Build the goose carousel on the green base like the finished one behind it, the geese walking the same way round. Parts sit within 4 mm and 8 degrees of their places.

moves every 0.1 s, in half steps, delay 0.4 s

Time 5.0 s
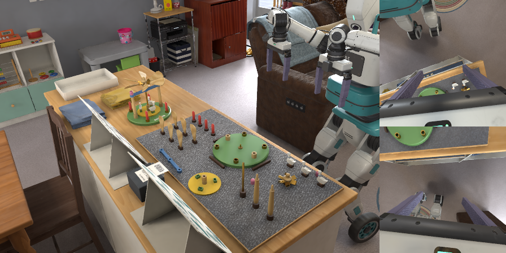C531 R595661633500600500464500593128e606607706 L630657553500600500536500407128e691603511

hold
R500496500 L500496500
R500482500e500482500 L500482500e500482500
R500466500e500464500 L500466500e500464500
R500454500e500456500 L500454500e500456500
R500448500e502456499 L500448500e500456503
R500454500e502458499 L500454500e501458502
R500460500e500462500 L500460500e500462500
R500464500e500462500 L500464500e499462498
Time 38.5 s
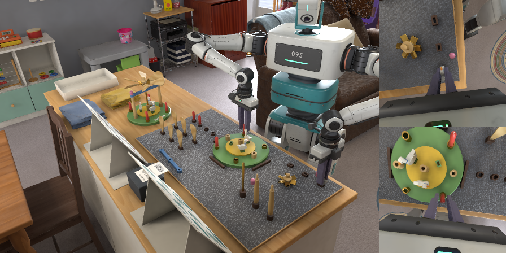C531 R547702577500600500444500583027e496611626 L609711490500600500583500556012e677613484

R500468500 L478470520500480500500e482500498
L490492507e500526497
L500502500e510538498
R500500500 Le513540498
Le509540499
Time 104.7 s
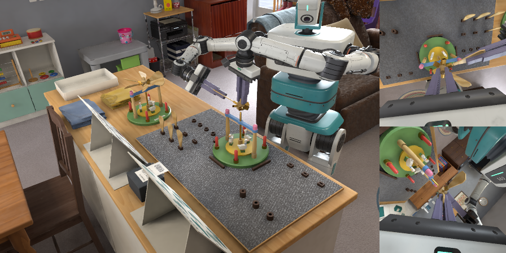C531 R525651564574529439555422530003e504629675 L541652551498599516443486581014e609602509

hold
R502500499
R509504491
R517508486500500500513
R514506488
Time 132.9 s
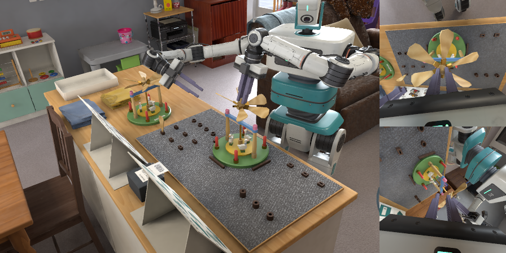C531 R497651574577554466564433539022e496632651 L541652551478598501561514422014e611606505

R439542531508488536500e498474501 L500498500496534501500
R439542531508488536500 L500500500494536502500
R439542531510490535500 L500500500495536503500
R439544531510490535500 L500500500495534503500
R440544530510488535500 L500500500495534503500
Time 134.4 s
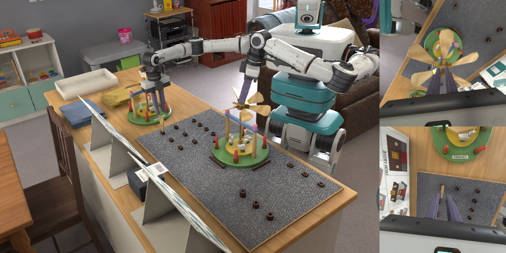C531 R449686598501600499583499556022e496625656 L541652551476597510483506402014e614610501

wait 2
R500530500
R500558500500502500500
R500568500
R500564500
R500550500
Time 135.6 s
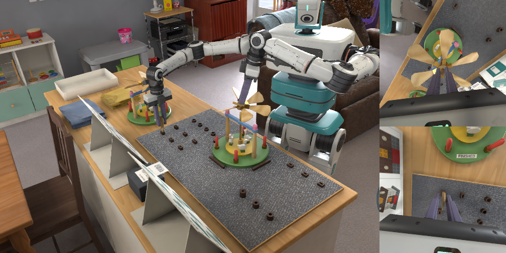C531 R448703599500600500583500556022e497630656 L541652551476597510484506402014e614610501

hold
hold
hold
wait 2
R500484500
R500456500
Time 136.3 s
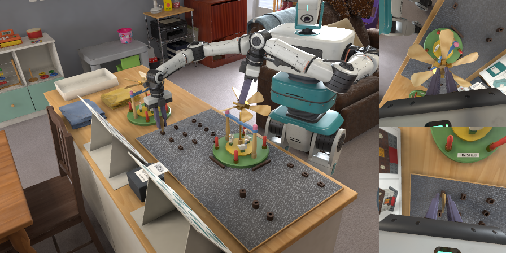C531 R448705599500600500583500556014e497631656 L541652551476597510484506402014e614610501

R514438492499502491500
R544436479496506476500
R565438467493510466500
R571442462492510464500
R575444460491510462500
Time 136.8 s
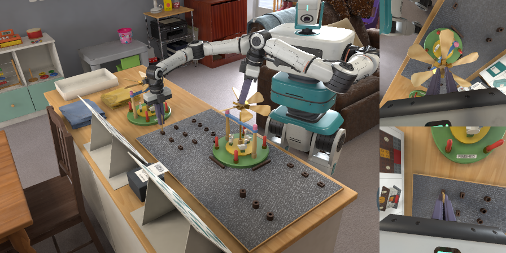C531 R449698598501600500583500556003e497629656 L541652551476597510484506402014e614610501

R575442460492510461500e494490475
R575442460494510463500e496488481
R573442458492510464500
R573442461492510464500
R575442460492510461500
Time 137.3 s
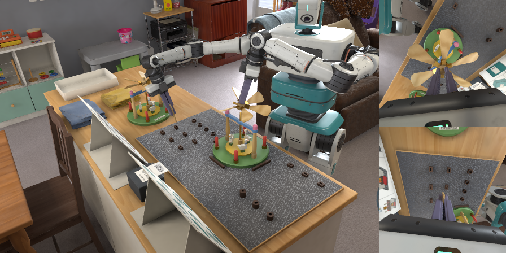C531 R467682589532594491584476549003e495627651 L541652551476597510484506402014e614610501

R575446457492510461500
R575448457491512462500
R578450458492512464500
R578452458492510464500
R578458455491510462500
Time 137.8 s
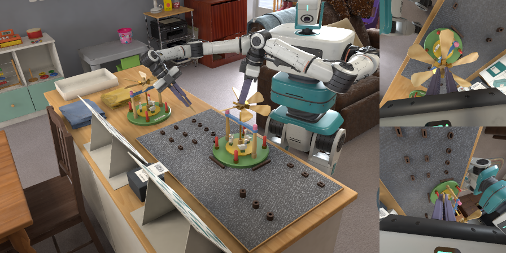C531 R488665578561577481575451543003e495625647 L541652551476597510484506402014e614610501

R580468454491512462500
R573478461491512462500
R557488470491510462500
R534496479493508473500
R513500491498504487500
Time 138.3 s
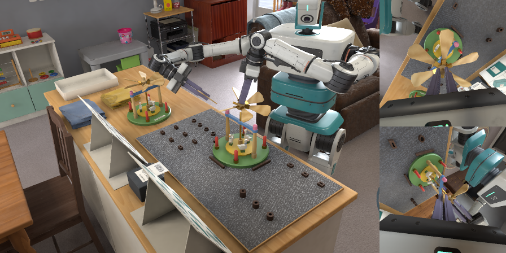C531 R512652565582547468557428540003e496631649 L541652551476597510484506402014e614610501

hold
hold
R505504497
R510504493500500503500
R514506492
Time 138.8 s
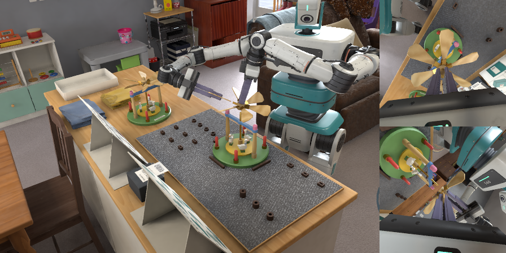C531 R521650560588528462543420541003e497636652 L541652551476597510484506402014e614610501

R515506494
R509504496
hold
hold
hold
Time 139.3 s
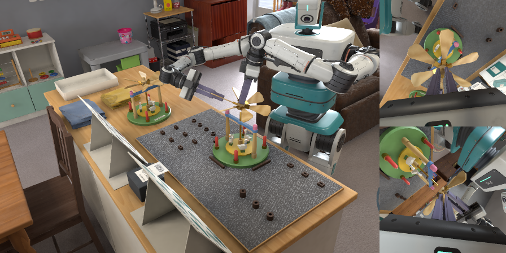C531 R524651559588529462544420541003e497636652 L541652551476597510484506402014e614610501

hold
L501498502
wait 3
R511504495e498494501
R520508491500500500513
R516506491
hold
hold
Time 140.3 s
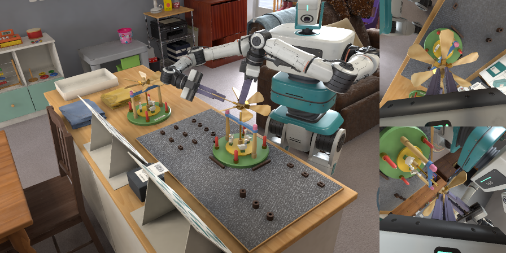C531 R525652558588529462544420541003e497636652 L541652551477597510484506402014e614610502

hold
hold
hold
L500500500
R497498502
R478492510
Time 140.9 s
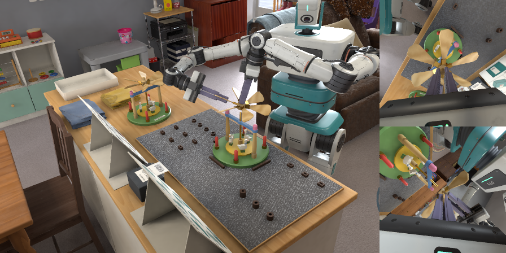C531 R527652557588529462544420541004e497636652 L541652551477597510484506402014e614610502

R455484519
R435478529
R425476536502500503514
R441486538508500514500
R461498539512500528500 L500500500500498500500
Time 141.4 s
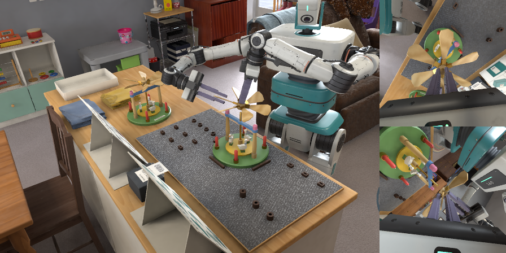C531 R523651559588529462544420541016e497636652 L541652551476597510484506402014e614610502

R477506543516500533500 L500502500498486497500
R486510546516500533500 L498504501495474493500
R491514550516500533500 L497504502496470491500
R494516551516500533500 L497506502496468491500
R497516548516498533500 L498506501496468491500
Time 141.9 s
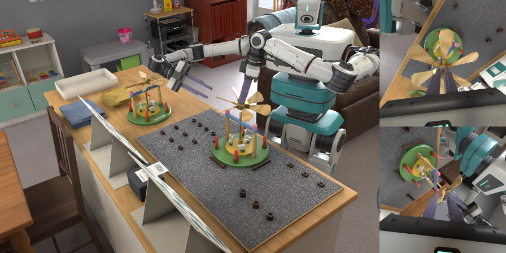C531 R508648570581547464558426534030e496629654 L541652551477597509488506401014e613609502

R497516548514498534500 L498504501496468491500
R499516547514500534500 L498504501496468491500
R500516549515500531500 L497504502497472492500
R500516549515500531500 L498504501498482497500
R499516547516500533500 L500502500499494498500
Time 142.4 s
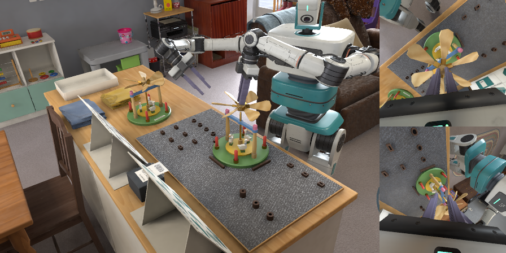C531 R506652583561575473579445525030e499624665 L540654552485599499519501402014e608605508

R500516549516500533500
R500514549516500533500
R498512550516500533500
R499510547515500531500
R497508541515500531500
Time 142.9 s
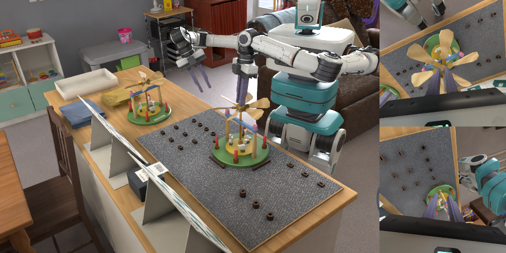C531 R506657597533593485594470519030e503621675 L540654552490599495533499406014e605604511

R495504531515500529500
R496500515510500518500
hold
hold
L501502502501500502500
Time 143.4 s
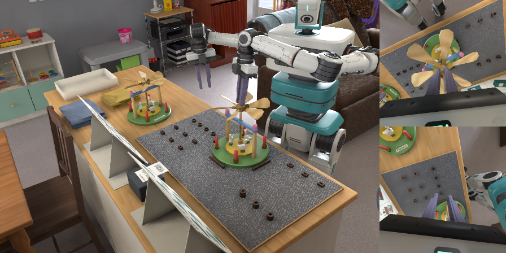C531 R505660609502600498599498516030e506619680 L540654552490599495533499406014e605604511

L501506502
L503510500500500503500
L503512500
L500512500
L499510498
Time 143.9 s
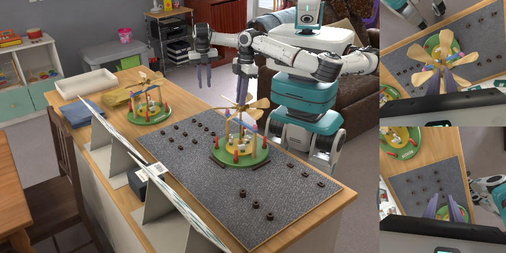C531 R504659609500600499599500516030e506619680 L540655552489599496533499405014e606604511

L500506500
hold
L500500500
hold
hold
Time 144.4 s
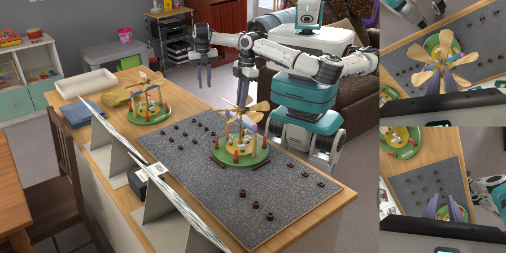C531 R504659609500600499599500516030e506619680 L540658552488599495533499406014e606606510

hold
L500506500
L500514500
L500516500
L500514500500500500515
L500510500
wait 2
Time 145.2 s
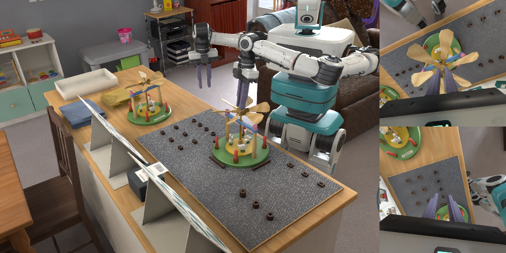C531 R504659609500600499599500516030e506619680 L540660552488599495533499405014e606607510

hold
hold
L500494500
L503474500
L509454499
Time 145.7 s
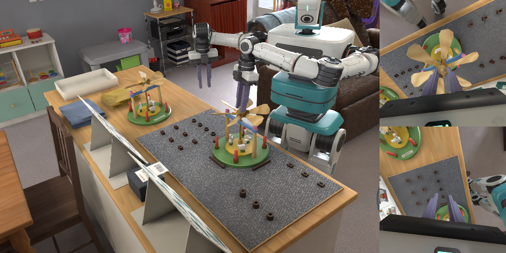C531 R504659609500600499599500516030e506619680 L540662552488599495533499405029e606608509

L526446477500492500500
L540448450500482500500e543460467
R500500500 L552466432502478499500e558468454
L557486424502480499500e564490448
L556504419499480498500
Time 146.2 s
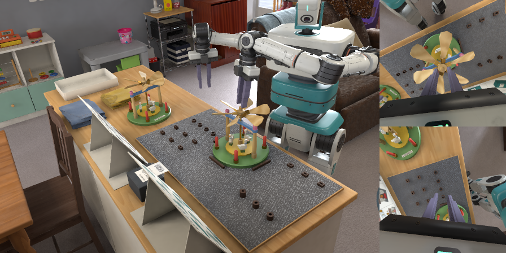C531 R504659609500600499599500516030e506619680 L543653550488599495535499406029e608604508

L553512419499478498500
L553518419500478500500
L553522419500480500500
L553524419500480497500
L550524418499480498500
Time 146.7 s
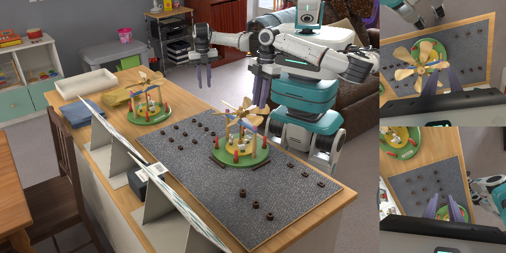C531 R504660609500600499599500516030e506619680 L556650532489599493552500414029e623601497

L549526420499480498500
L549524424499480498500
L541516437500484500500
L530510455500488500500
L516504477
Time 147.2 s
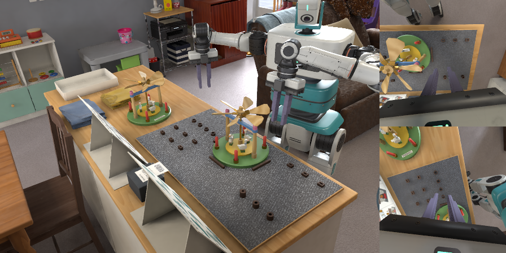C531 R504660609500600499599500516030e506619680 L571656509490599491567500426029e643606487

L505502494499498498500
L500500500
hold
hold
hold
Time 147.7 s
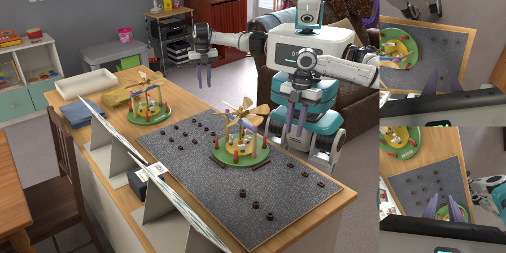C531 R504659609500600499599500516030e506619680 L579659497491599490575500434029e656610484

hold
hold
hold
hold
hold
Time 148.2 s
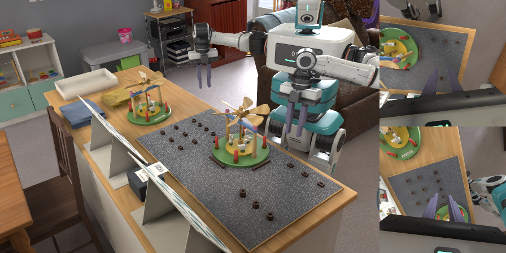C531 R504659609500600499599500516030e506619680 L579659497492599490576499434029e655610484

hold
hold
hold
hold
hold
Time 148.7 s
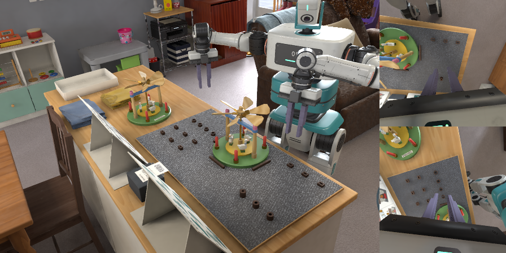C531 R504659609500600499599500516030e506619680 L579659497492599490576499434029e655610484

done
